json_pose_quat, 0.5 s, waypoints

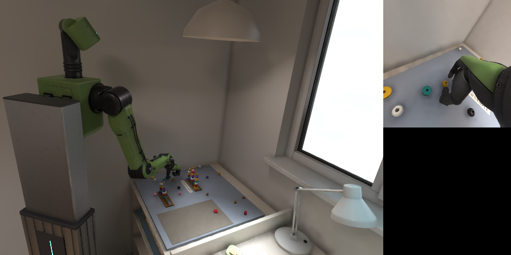R 523 -271 803, 9 11 -99, 90 -44 3, 18, tips 17 24 107, 17 70 108, 7 44 74, -10 40 66. Base. Camera -731 -674 1624, 92 22 -33, 25 -97 7
{"arm": {"position": [0.523, -0.271, 0.803], "rotation": [0.025, -0.845, -0.529, -0.068], "gripper": 0.018, "thumb": [0.017, 0.024, 0.107], "index": [0.017, 0.070, 0.108], "middle": [0.007, 0.044, 0.074], "ring": [-0.010, 0.040, 0.066]}, "base": [0.000, 0.000, 0.000]}

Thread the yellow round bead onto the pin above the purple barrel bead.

{"arm": {"position": [0.532, -0.277, 0.779], "rotation": [0.024, -0.846, -0.529, -0.067]}}
